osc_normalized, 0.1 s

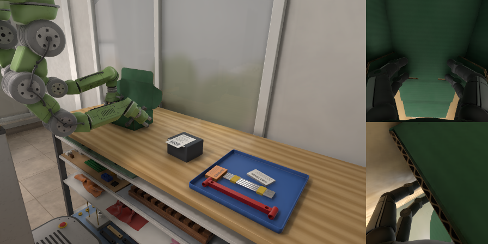R 593 -128 41, 78 34 -53, -4 87 50, 28, tips 18 -20 145, 18 23 145, -18 24 146, -18 -1 146. L 554 123 17, 1 0 -100, -99 -10 -1, 80, tips 18 48 147, 18 -47 147, -18 -48 147, -18 49 146. Base. Camera -262 -1056 508, 74 57 -36, 62 -78 3

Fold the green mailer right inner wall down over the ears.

[-0.002, 0.003, 0.001, 0.017, 0.006, 0.006, 0.64, 0.000, 0.000, 0.000, 0.000, 0.000, 0.000, 0.000, -0.006, 0.000, 0.000, 0.007, -0.002, 0.000, 0.000, 0.000, 0.000, 0.000, 0.000, -0.31, 0.000, 0.000, 0.000, 0.000, 0.000, 0.000, 0.000, 0.000, 0.000, 0.000, 0.000, 0.000, 0.000, 0.000, 0.000]
